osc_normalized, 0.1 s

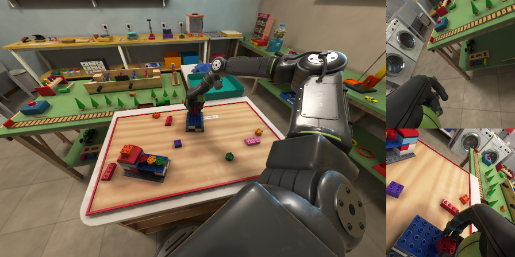R 504 -358 97, -2 0 -100, 60 80 -2, 24, tips 15 26 124, 24 64 125, 6 66 125, -10 43 56, -22 42 51. L 548 374 130, -4 -1 -100, -99 -16 4, 33, tips 15 -14 110, 15 -80 111, 6 -44 74, -10 -41 66, -22 -40 59. Base. Head -36 45. Camera 88 -48 486, 57 -41 -71, -58 -81 0

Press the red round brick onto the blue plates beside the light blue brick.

[0.007, -0.006, -0.013, 0.006, -0.003, -0.007, 0.81, 0.000, 0.000, 0.000, 0.000, 0.000, 0.000, 0.000, 0.000, 0.000, 0.000, 0.000, 0.000, 0.000, 0.000, 0.000, 0.000, 0.000, 0.000, 0.000, 0.000, 0.000, 0.30, 0.000, 0.000, 0.000, 0.000, 0.000, 0.000, 0.000, 0.000, 0.000, 0.000, 0.000, 0.000, 0.000, 0.000, 0.000, 0.000, 0.000, 0.000, 0.000, 0.000]
